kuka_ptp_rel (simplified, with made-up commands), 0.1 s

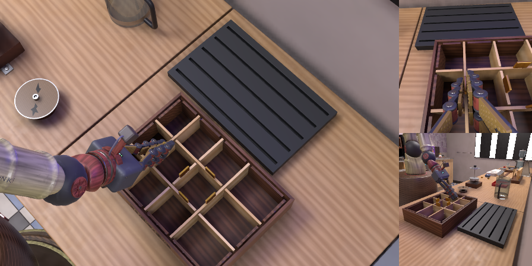R joints 40 -22 74 102 -48 -22 -152, 474 -267 74, 66 -19 -73, -27 -96 0, 4. Torso joints 169. Base. Camera 180 -572 1148, 31 22 -92, 52 -86 -3

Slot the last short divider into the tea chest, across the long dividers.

PTP_REL {A1 0.04, A2 0.02, A3 0.16, A4 -0.10, A5 0.09, A6 -0.07, A7 -0.13}
GRIP(0.0)
